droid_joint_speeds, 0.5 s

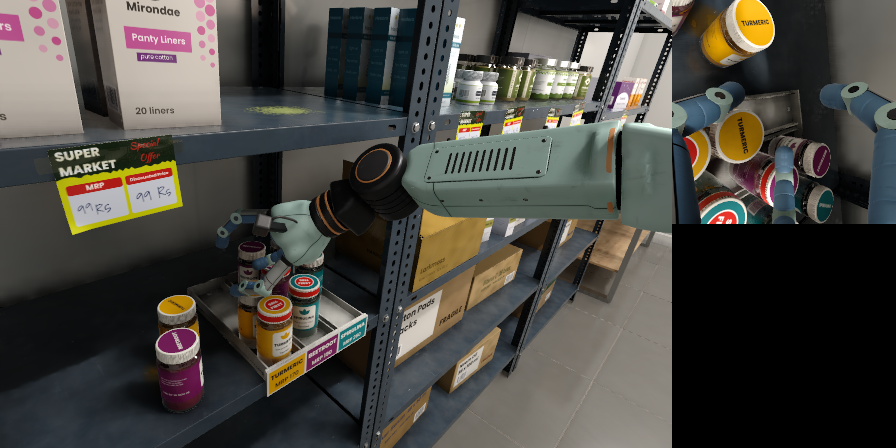R joints -13 -3 97 41 32 3, 574 216 1001, 59 53 -61, 80 -45 39, 68, tips 0 -43 147, 35 21 146, -37 22 147. Torso joints 19. Base. Camera 104 416 1295, 72 -57 -40, -59 -80 8

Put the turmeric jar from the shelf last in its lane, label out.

[0.16, 0.23, -0.13, 0.80, 0.54, -1.10, 0.51, 0.000, 0.000, 0.000, 0.002, 0.001, 0.000, 0.000, 0.000, 0.000, 0.000, 0.000, 0.000, 0.000]
